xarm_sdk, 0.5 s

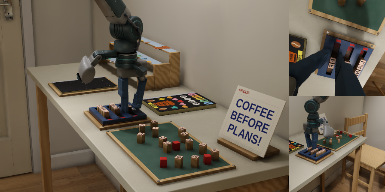R 688 128 28, 0 0 -100, -94 33 0, 21. Camera -233 -922 502, 66 69 -30, 73 -69 0
arm.set_servo_cartesian([687.9, 128.4, 28.1, 179.9, 0.0, -109.4])
arm.set_gripper_position(197)

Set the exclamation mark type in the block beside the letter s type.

arm.set_servo_cartesian([680.8, 111.4, 57.7, 179.9, 0.0, -103.6])
